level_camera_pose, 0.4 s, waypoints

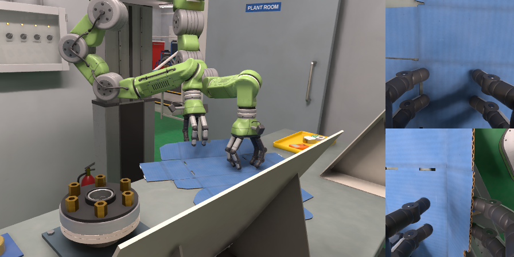R 26 334 1012, 11 94 -32, -31 34 89, 45, tips 18 -31 147, 18 30 147, -18 30 147, -18 -30 147. L 189 368 919, 5 99 -13, -94 0 -33, 50, tips 18 33 147, 18 -32 146, -18 -34 147, -18 33 147. Base. Camera 1269, 1 27 96, 100 -5 0
R506584503511594468469534589045t500500500i500500500m500500500r500500500 L547592480505599487406500467050t500500500i500500500m500500500r500500500 B500500500

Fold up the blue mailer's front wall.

R510582495507598480468522592028t500508498i500488497m500488497r500512497 L547597480505599487406500467050m500504501r500500501
